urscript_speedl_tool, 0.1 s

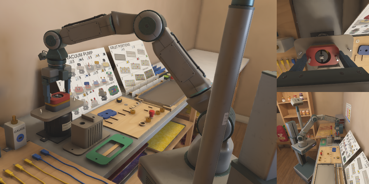R -286 397 927, 0 100 0, 50 0 87, 92. Base. Camera 563, 3 35 93, 100 -9 0

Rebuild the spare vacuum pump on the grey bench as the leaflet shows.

speedl(in_tool([-0.009, 0.003, 0.013, 0.00, 0.00, 0.00]), a=5)
rq_move(19)
set_base([0.000, 0.000, 0.00])
